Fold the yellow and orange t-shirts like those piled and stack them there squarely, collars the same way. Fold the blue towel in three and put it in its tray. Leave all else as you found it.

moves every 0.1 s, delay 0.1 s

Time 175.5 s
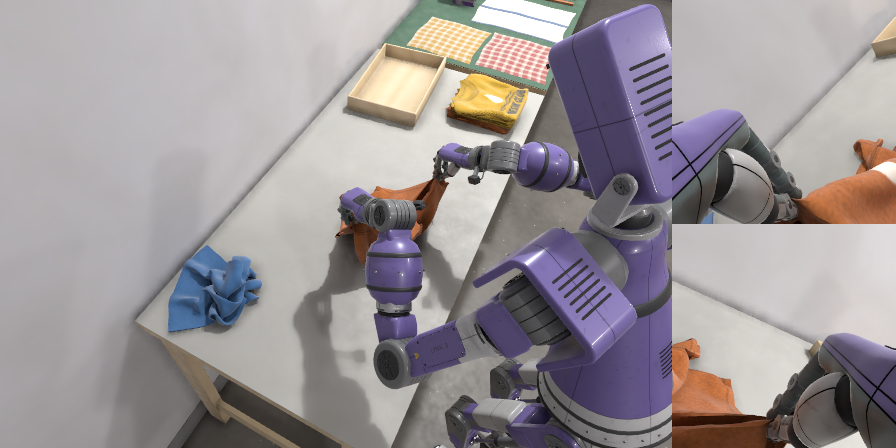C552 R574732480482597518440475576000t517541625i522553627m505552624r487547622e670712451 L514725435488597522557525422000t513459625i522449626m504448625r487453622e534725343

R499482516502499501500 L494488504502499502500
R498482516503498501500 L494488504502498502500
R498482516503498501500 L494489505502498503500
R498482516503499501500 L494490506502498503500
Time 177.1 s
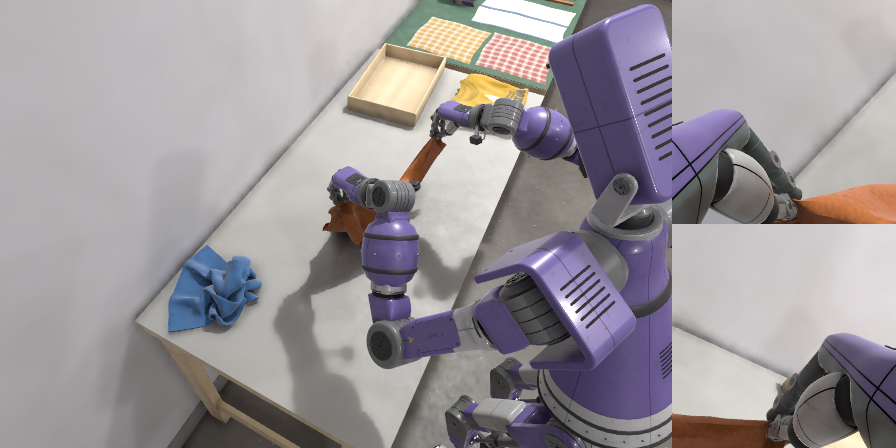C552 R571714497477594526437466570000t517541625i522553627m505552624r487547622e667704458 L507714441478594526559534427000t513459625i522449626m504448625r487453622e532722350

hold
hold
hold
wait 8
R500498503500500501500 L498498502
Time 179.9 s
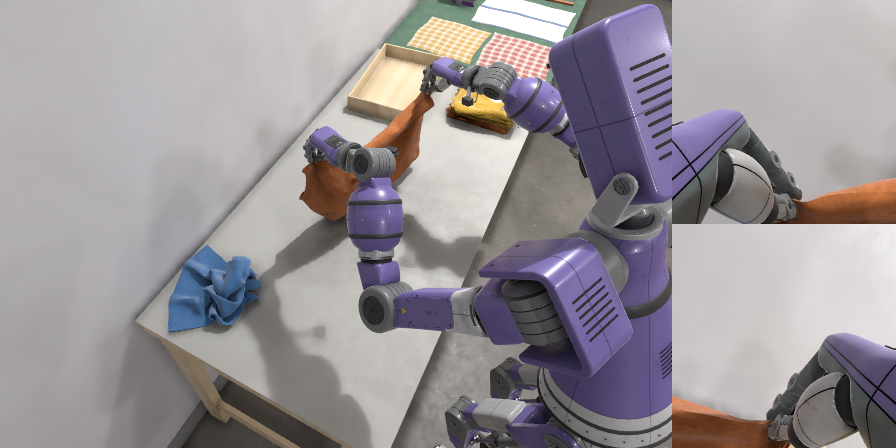C552 R564695528464584540444446563000t517542625i522553627m505552624r487547622e659695464 L490695462464584540556554437000t512459625i522449626m504448625r487453622e528712366

R490487515503500503500 L489487513503500503500
R490487515504501503500 L488487513503500503500
R490486514504500503500 L488486513504500503500
R489485513503500503500 L488485513504500503500
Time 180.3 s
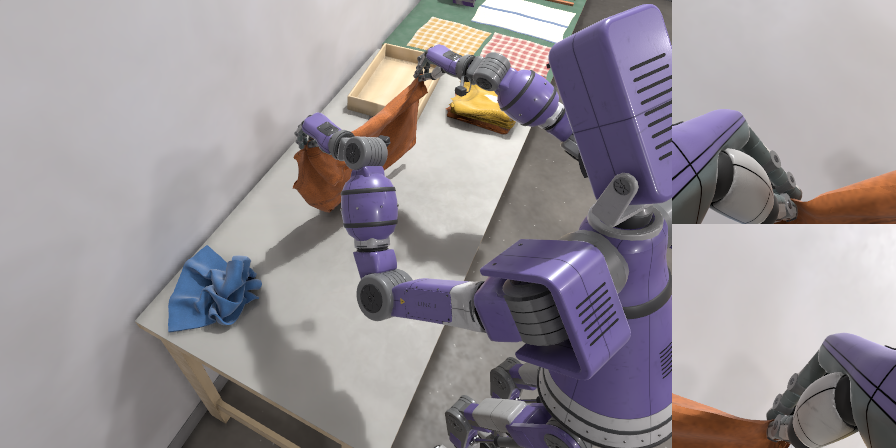C552 R560690534461581544446441560000t517542625i522553627m505552624r487547622e654693465 L486690468461581543554558439000t512459625i522450626m504448625r487453622e527708371

R488485513503500503500 L488485514504500503500
R487486513503500503500 L488486514503500503500
R487486513504500503500 L488486513503500503500
R487486512503501503500 L488486512503500503500
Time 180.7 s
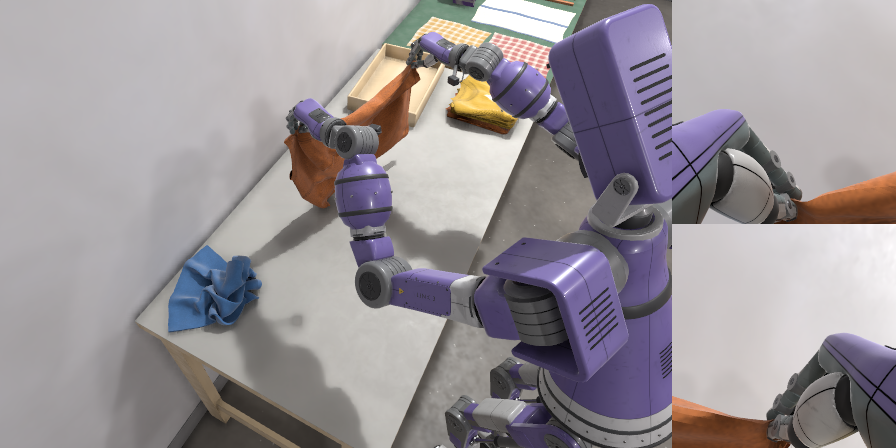C552 R555683540458577547448437557000t517542625i522553627m505552624r487547622e647689466 L480683474458577547551563442000t512459625i522450626m504448625r487453622e526703375

R488488509503500503500 L490487510503500502500
R491490507 L492490508502500502500
R495494505502500501500 L495494505502500502500
R497496502 L498497503
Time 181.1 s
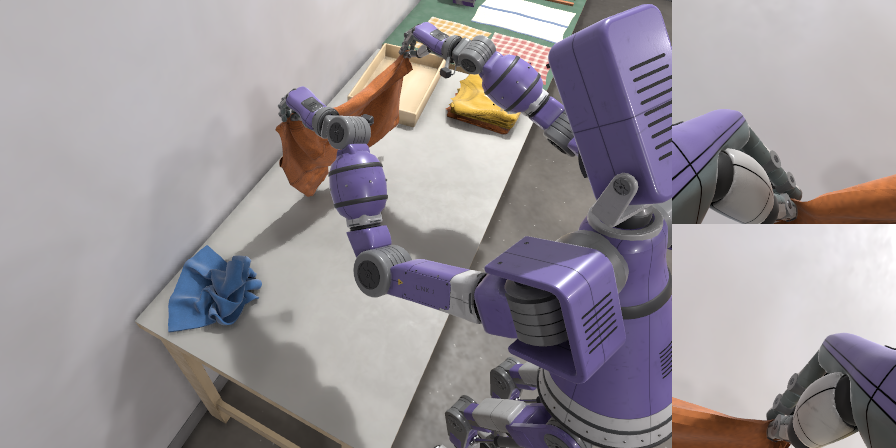C552 R550679544455575549450433555000t517542625i522553627m505552624r487547622e642686466 L477679478455575550550567444000t512459625i522450626m504448625r487453622e526700378

hold
hold
hold
hold
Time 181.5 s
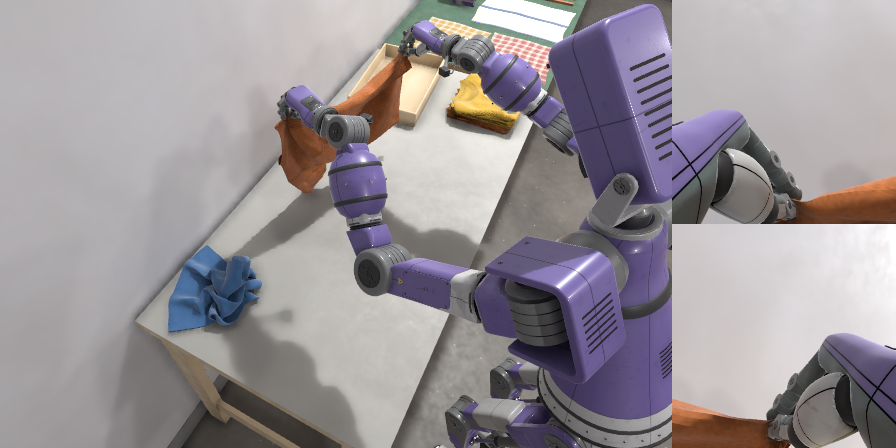C552 R550679544455574550450433555000t517542625i522553627m505552624r487547622e641686466 L476679478455574550549567445000t512459625i522450626m504448625r487453622e526700378

hold
hold
hold
hold
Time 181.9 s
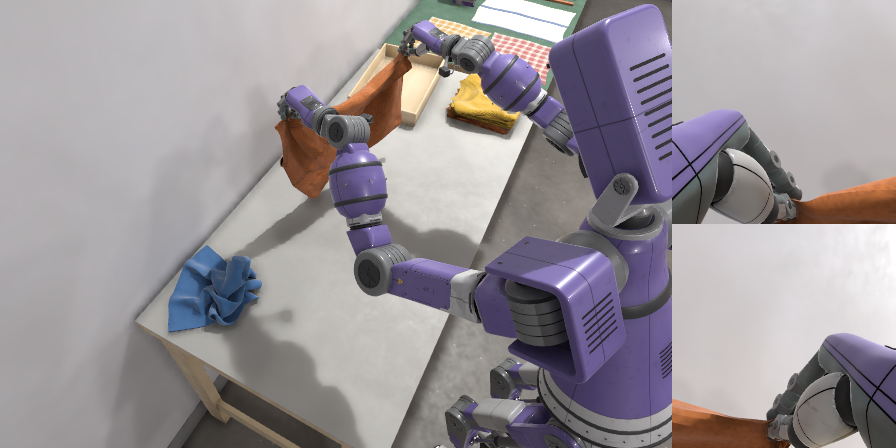C552 R550679544455574550450433555000t517542625i522553627m505552624r487547622e641686466 L476679478455574550549567445000t512459625i522450626m504448625r487453622e526700378

hold
hold
hold
hold
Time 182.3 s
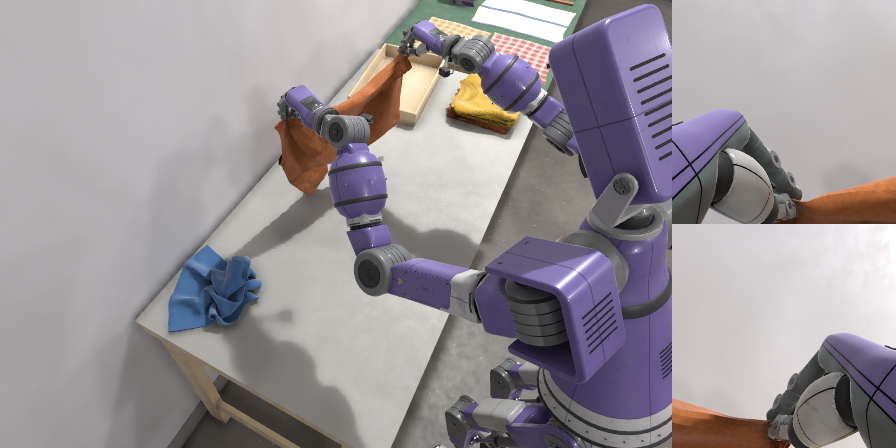C552 R550679544455574550450433555000t517542625i522553627m505552624r487547622e641686466 L476679478455574550549567445000t512459625i522450626m504448625r487453622e526700378

hold
hold
hold
hold
